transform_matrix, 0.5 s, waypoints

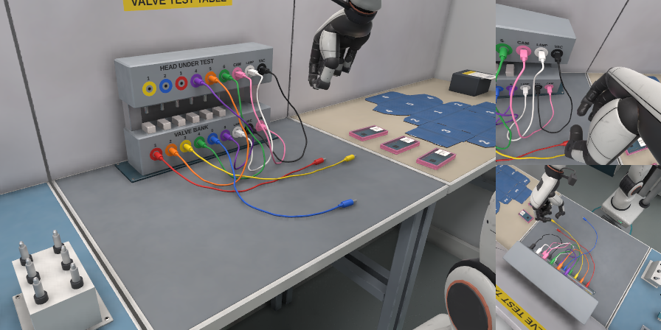R 625 -133 1054, 4 23 -97, 89 -46 -7, 9, tips 24 45 154, 25 88 157, 9 62 105, -14 57 94, -31 55 85. Base. Camera -83 460 1312, 77 -45 -45, -50 -87 1
matrix: 0.461 0.887 0.037 0.625 0.860 -0.457 0.228 -0.133 0.219 -0.074 -0.973 1.054; gripper: 0.009; thumb: 0.024 0.045 0.154; index: 0.025 0.088 0.157; middle: 0.009 0.062 0.105; ring: -0.014 0.057 0.094; little: -0.031 0.055 0.085
base: 0.000 0.000 0.000

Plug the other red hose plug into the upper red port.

matrix: -0.039 0.999 -0.035 0.625 0.886 0.051 0.462 -0.214 0.463 -0.012 -0.886 0.913; thumb: 0.025 0.044 0.155; index: 0.025 0.088 0.156; middle: 0.008 0.062 0.105; ring: -0.014 0.057 0.093; little: -0.030 0.055 0.085
